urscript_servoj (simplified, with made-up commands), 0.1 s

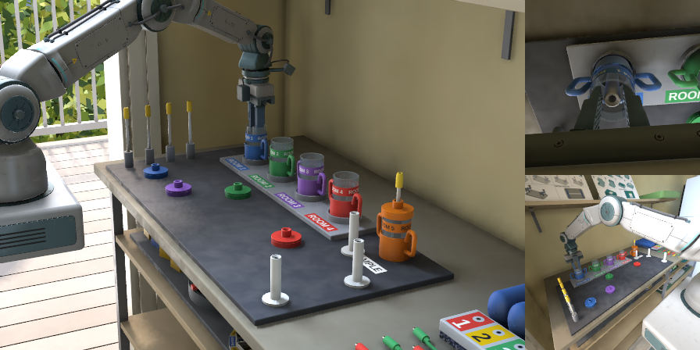R joints -22 61 1 53 -1 65 22, 695 264 109, 1 0 -100, 2 -100 0, 24. Torso joints 539. Base. Camera -119 -1502 656, 40 86 -33, 91 -42 0
servoj([-0.3881, 1.0626, 0.0171, 0.9284, -0.0219, 1.1399, 0.3873])
rq_move(199)
set_torso([0.539])
set_base([0.000, 0.000, 0.0000])

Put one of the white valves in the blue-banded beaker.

servoj([-0.3883, 1.0576, 0.0171, 0.9264, -0.0218, 1.1469, 0.3874])
rq_move(181)
set_base([0.000, 0.000, -0.0001])
